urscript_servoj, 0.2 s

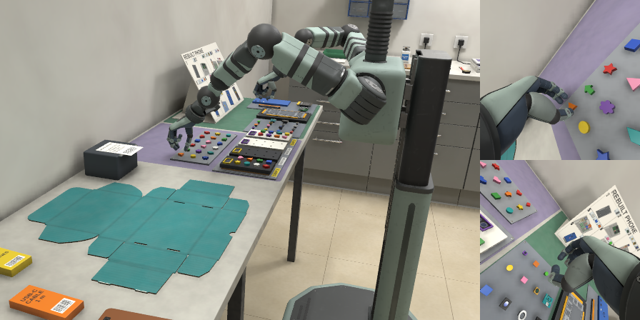R joints 142 69 51 130 66 11 -33, 448 -293 110, 0 1 -100, 100 0 0, 5, tips 14 26 91, 15 52 92, 5 37 62, -9 33 55. L joints 123 9 31 88 30 2 -10, 620 123 32, -1 -1 -100, -100 0 1, 19, tips 13 -24 105, 20 -55 106, 5 -55 105, -9 -34 55. Torso joints 686. Base. Camera 48 1477 557, 25 -90 -36, -96 -28 4
servoj([2.4774, 1.1977, 0.8863, 2.2675, 1.1557, 0.2002, -0.5767]) # right
rq_move(238) # right
set_thumb([0.014, 0.026, 0.091]) # right
set_index([0.015, 0.052, 0.092]) # right
set_middle([0.005, 0.037, 0.062]) # right
set_ring([-0.009, 0.033, 0.055]) # right
servoj([2.1399, 0.1563, 0.5358, 1.5293, 0.5185, 0.0330, -0.1693]) # left
rq_move(196) # left
set_thumb([0.013, -0.024, 0.105]) # left
set_index([0.020, -0.055, 0.106]) # left
set_middle([0.005, -0.055, 0.105]) # left
set_ring([-0.009, -0.034, 0.055]) # left
set_torso([0.686])
set_base([0.000, 0.000, 0.0000])

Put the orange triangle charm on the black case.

servoj([2.4779, 1.1991, 0.8862, 2.2681, 1.1559, 0.2001, -0.5776]) # right
rq_move(237) # right
set_thumb([0.014, 0.026, 0.090]) # right
servoj([2.1358, 0.1549, 0.5340, 1.5347, 0.5189, 0.0501, -0.1622]) # left
set_thumb([0.013, -0.023, 0.105]) # left
set_index([0.020, -0.055, 0.105]) # left
set_ring([-0.009, -0.034, 0.056]) # left
set_base([0.000, 0.000, 0.0001])
